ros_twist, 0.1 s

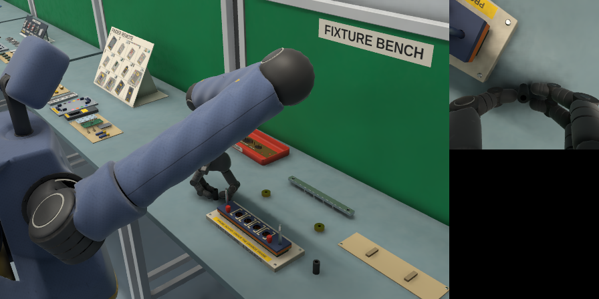R 567 29 7, 0 0 -100, -60 80 0, 21, tips 0 -23 159, 15 20 160, -15 20 160. Base. Camera -38 -1177 927, 41 77 -49, 87 -50 -5

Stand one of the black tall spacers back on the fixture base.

twist: {linear: {x: 0.000, y: 0.000, z: 0.000}, angular: {x: 0.00, y: 0.00, z: 0.00}}
gripper: {position: 0.014}
thumb: {thumb_x: 0.000, thumb_y: 0.009, thumb_z: 0.000}
index: {index_x: 0.000, index_y: -0.018, index_z: 0.000}
middle: {middle_x: 0.000, middle_y: -0.018, middle_z: 0.000}
cmd_vel: {linear: {x: 0.000, y: 0.000}, angular: {z: 0.00}}
